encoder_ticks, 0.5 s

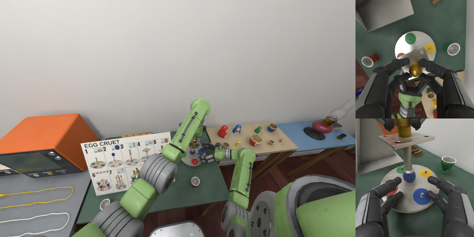R joints 37 -9 29 75 109 -122 44, 495 -227 843, 46 79 -40, 86 -50 0, 54, tips 18 -35 146, 18 35 146, -18 35 147, -18 -35 146. L joints -41 35 45 31 57 -144 -101, 506 -174 953, 0 0 -100, 95 -33 0, 20, tips 18 18 147, 18 -18 147, -18 -18 146, -18 18 147. Torso joints 679. Base. Camera 113 -14 1530, 72 -11 -69, -16 -99 0
2472,1950,2377,2899,3284,662,2545,54,18,-35,146,18,35,146,-18,35,147,-18,-35,146,1581,2441,2560,2401,2694,412,898,20,18,18,147,18,-18,147,-18,-18,146,-18,18,147,679,0,0,2048

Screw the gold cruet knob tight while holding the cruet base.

2472,1951,2373,2897,3278,665,2539,54,18,-35,146,18,35,146,-18,31,146,-18,-31,146,1582,2436,2655,2262,2626,508,1574,20,18,18,147,18,-19,146,-18,-18,146,-18,18,147,678,0,0,2048
